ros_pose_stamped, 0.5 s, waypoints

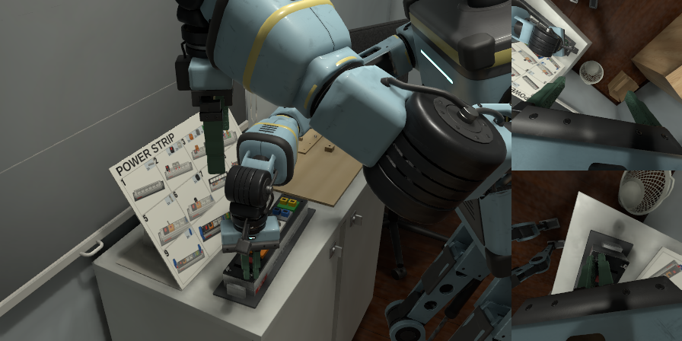R 478 80 64, 1 0 -100, 99 10 1, 8. L 508 263 459, 0 0 -100, 0 100 0, 110. Base. Camera 457 838 753, 1 -86 -51, -100 1 -2
right_pose: {position: {x: 0.4781, y: 0.0800, z: 0.0637}, orientation: {x: 0.669, y: 0.743, z: 0.003, w: 0.001}}
right_gripper: {position: 0.0079}
left_pose: {position: {x: 0.5082, y: 0.2630, z: 0.4592}, orientation: {x: 0.000, y: 1.000, z: -0.002, w: 0.002}}
left_gripper: {position: 0.1100}
base: {forward: 0.0000, left: 0.0000, turn_left: 0.000}

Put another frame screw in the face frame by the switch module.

right_pose: {position: {x: 0.4780, y: 0.0800, z: 0.0618}, orientation: {x: 0.833, y: 0.553, z: 0.000, w: 0.000}}
right_gripper: {position: 0.0000}
left_pose: {position: {x: 0.5086, y: 0.2632, z: 0.4590}, orientation: {x: -0.001, y: 1.000, z: 0.000, w: 0.000}}
base: {forward: -0.0007, left: -0.0003, turn_left: 0.000}
